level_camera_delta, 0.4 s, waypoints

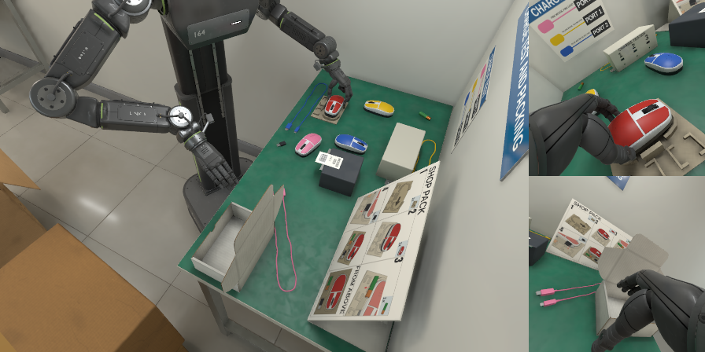R -116 738 594, 36 92 -12, 54 -32 -78, 81, tips 13 -10 103, 18 89 104, 3 90 105, -11 90 102, -24 88 86. L 284 831 1061, -10 98 -17, -88 0 48, 51, tips 14 -8 105, 20 -72 106, 5 -71 105, -9 -36 47, -18 -35 42. Base. Camera 1676, -1 78 62, 100 1 0

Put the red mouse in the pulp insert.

R500500500500500500500t500500500i500500500m500500500r500500500 L500513500500500500485t503463490i499518498m500520495r500501500l500500500 B500500500
